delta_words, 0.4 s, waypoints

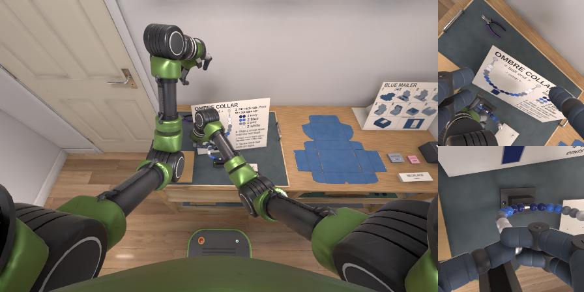R -55 786 442, 27 96 2, 96 -27 8, 0, tips 0 -5 126, 12 0 127, -12 11 131. L -89 441 565, -7 91 41, 82 -18 55, 72, tips 0 45 145, 12 -43 147, -12 -44 146. Base. Camera 1769, 0 87 50, 100 0 0

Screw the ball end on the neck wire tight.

R right 1 down 2 tipaway 0 open 6t500493501i500509501m500507500 L away 1 tipaway 0 close 1t500500500i500500500m500500500 B500500500
